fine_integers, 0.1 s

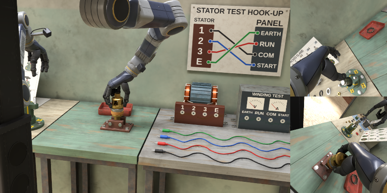R 495 -26 104, 0 -1 -100, -52 86 -1, 40, tips 14 19 124, 24 74 126, 6 74 125, -10 40 58, -21 40 53. L 398 284 223, 0 0 -100, -97 -23 0, 68, tips 15 -5 124, 24 -88 126, 6 -88 125, -10 -40 66, -22 -39 60. Base. Camera -718 -680 548, 88 38 -28, 41 -91 3
49470,-2578,10375,8413,-30249,140,4042,1398,1870,12435,2394,7445,12566,574,7378,12496,-954,4038,5818,-2117,4025,5267,39763,28429,22303,24584,-19532,5,6784,1460,-527,12438,2414,-8835,12553,603,-8788,12537,-1009,-4001,6603,-2158,-3892,5957,0,0,0

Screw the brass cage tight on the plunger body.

49443,-2611,10305,1317,-31367,58,2532,1707,2967,12233,2294,6787,12464,646,6779,12394,-1010,4136,5695,-2103,4098,5159,39765,28443,22312,24588,-19530,2,6773,1467,-466,12440,2404,-8895,12549,599,-8802,12540,-1014,-3992,6605,-2131,-3896,5962,-17,5,-2
